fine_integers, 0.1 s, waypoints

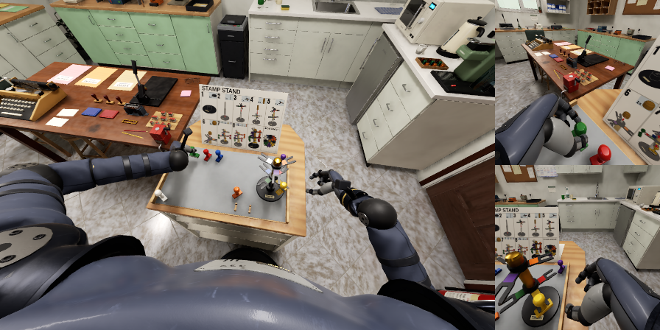R 411 -179 185, 18 57 -80, 96 -28 1, 26, tips 15 19 124, 15 76 126, 6 44 74, -10 40 66, -21 40 59. L 559 338 112, 57 -22 -79, -37 -93 0, 12, tips 15 -27 124, 15 -63 126, 6 -44 68, -10 -40 60, -21 -40 55. Base. Head 8 57. Camera 120 10 716, 54 8 -84, 14 -99 0
41126,-17941,18451,-21431,-16064,-7224,2616,1510,1858,12430,1515,7566,12579,648,4382,7415,-999,4014,6593,-2111,3951,5905,55919,33838,11171,28135,-5352,9705,1182,1480,-2687,12435,1513,-6324,12550,642,-4413,6846,-969,-4012,6024,-2134,-3986,5460,0,0,0,1392,9984

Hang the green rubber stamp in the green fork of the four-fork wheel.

41093,-17957,18471,-21533,-16138,-7108,2613,1529,1781,12433,1515,7563,12577,648,4385,7394,-1004,4014,6592,-2167,3956,5849,48406,27352,13892,27020,-7755,9328,0,1579,-3598,12259,1606,-5541,12334,645,-4421,6431,-972,-4018,5846,-2139,-4142,5180,0,0,6,1358,9930
